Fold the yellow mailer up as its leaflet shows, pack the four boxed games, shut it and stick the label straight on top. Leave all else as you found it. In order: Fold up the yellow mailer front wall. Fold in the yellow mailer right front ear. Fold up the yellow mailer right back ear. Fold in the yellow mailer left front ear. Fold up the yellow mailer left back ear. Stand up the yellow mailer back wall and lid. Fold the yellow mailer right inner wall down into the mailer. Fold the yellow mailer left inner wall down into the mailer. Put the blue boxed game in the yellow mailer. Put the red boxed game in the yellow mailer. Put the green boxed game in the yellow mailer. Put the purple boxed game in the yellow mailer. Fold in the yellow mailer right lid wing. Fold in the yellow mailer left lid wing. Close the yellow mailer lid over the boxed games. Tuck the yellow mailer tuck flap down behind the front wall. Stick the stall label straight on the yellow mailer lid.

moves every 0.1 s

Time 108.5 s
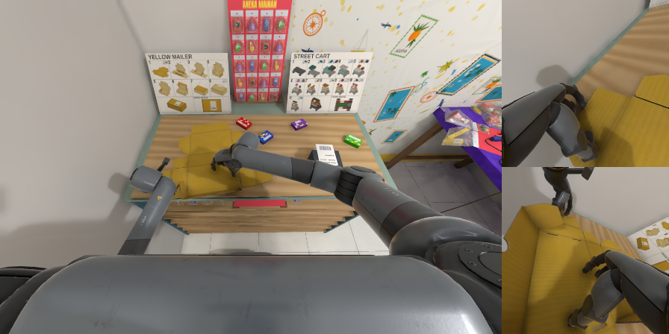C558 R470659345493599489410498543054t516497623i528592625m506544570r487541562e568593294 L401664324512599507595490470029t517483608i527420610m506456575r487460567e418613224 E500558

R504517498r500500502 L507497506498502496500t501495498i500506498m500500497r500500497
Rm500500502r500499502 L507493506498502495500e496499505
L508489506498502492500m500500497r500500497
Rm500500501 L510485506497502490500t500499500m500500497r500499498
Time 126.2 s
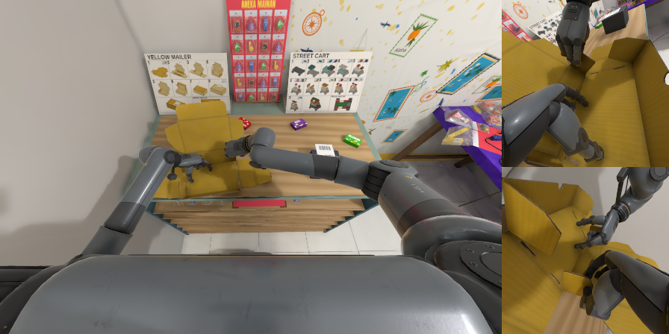C558 R482648360492587549401496491000t516539606i524553610m506545563r487542557e582587294 L445661341509599491428501431054t517503623i528410626m506456571r487459562e408609244 E500558

R500511485509499500500 Lm500500502r500500502
R500513481512499501500 Lt499494501i500501500r500500501
R499515482513499501500t505517491i499480482r500501499 Lm500500499
R498516486512499501500 Lt499495501i500500501m500500499r500500499
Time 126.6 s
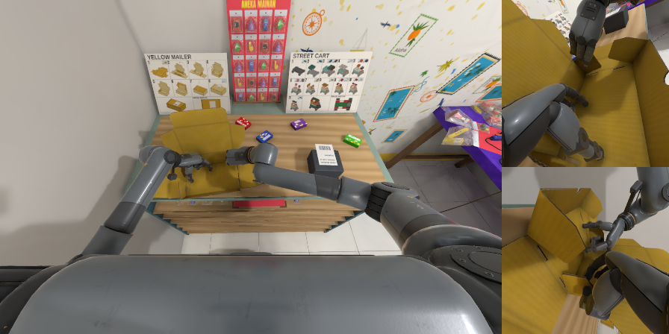C558 R484650354490576564401495490000t517539606i524553610m506545563r487542557e585597282 L445661341509599491428500431054t517503623i528409625m506456572r487459564e408609244 E500558

R497517489510499501500 Li500499500
R497516492506499500500
Rt506519488i499482485 Lt500493501i500502500r500500501
L497519499t500491501i499506500m500500498r500500499
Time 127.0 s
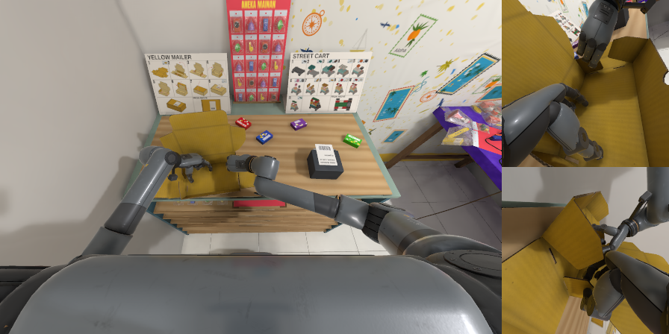C558 R484652353488568572401494490000t514537607i524551608m506545563r486543556e584604274 L445661341508599492428500430054t517502623i528408625m506456571r487459563e408609244 E500558

Lt501492501i500504501m500500497r500499498
L497518499t501494501i500503501
L497508499t501495500i500502500m500500499
L497495499m500500501
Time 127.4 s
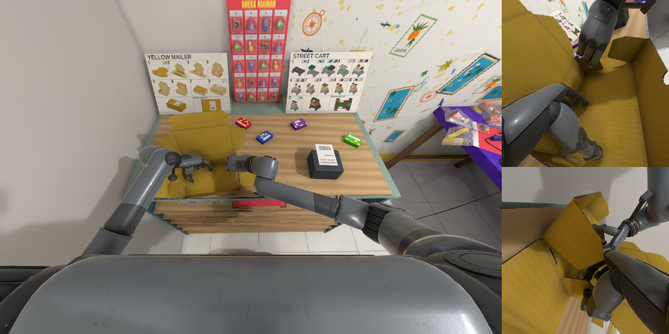C558 R484652352488569572401494490000t514537607i524551608m506545563r486543556e585604273 L445661340508599492428500430053t516501623i528408625m506456569r487459561e408609243 E500558

L497476501t501493501i499506500m500500501
L498458502t500501500i500498500m500500505r500501505
L499451501t500504500i501496500m500500506r500501506
L500456501r500501506
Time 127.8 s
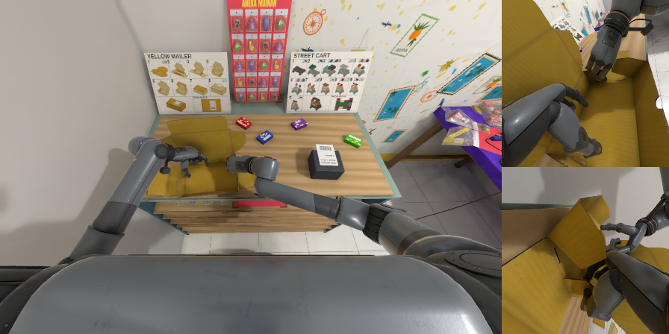C558 R484653351488569572401494490000t514537607i524551608m506545563r486543556e585604272 L445646339509599490428500430049t517498624i528409625m506456573r487460565e405607242 E500558

L500476501m500500502r500500502
L499494501
hold
R499501501500500500500 L499501501
